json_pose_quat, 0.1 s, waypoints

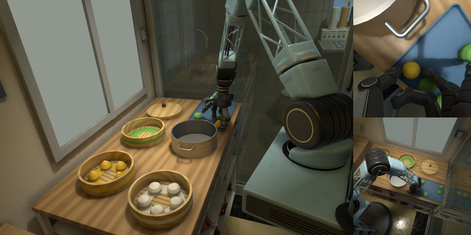R 540 -363 30, 9 7 -99, 83 -55 4, 52, tips 0 -38 176, 30 126 156, 0 37 178, -30 -25 119. Camera 11 672 654, 55 -70 -45, -81 -58 -8
{"arm": {"position": [0.540, -0.363, 0.030], "rotation": [0.008, -0.879, -0.473, -0.054], "gripper": 0.052, "thumb": [0.000, -0.038, 0.176], "index": [0.030, 0.126, 0.156], "middle": [0.000, 0.037, 0.178], "ring": [-0.030, -0.025, 0.119]}}

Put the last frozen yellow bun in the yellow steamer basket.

{"arm": {"position": [0.541, -0.364, 0.028], "rotation": [0.009, -0.879, -0.473, -0.053], "gripper": 0.035, "thumb": [0.000, -0.025, 0.176], "index": [0.030, 0.125, 0.156], "middle": [0.000, 0.032, 0.179]}}
